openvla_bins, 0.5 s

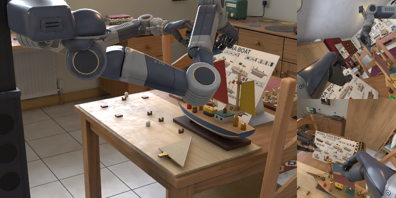R 233 -176 1510, -22 71 67, 85 -20 48, 0, tips 16 38 125, 25 53 126, 7 53 126, -10 42 57, -22 42 52. L 177 -220 1702, 64 74 -19, -54 61 58, 10, tips 15 -29 125, 15 -65 125, 7 -43 74, -9 -41 66, -21 -39 59. Base. Camera 651, -1 -95 -32

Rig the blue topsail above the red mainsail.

128 137 132 128 128 128 0 128 128 128 128 128 128 128 128 128 128 128 128 128 128 128 128 128 128 128 128 128 28 128 128 128 128 128 128 128 128 128 128 128 128 128 128 128 128 128 128
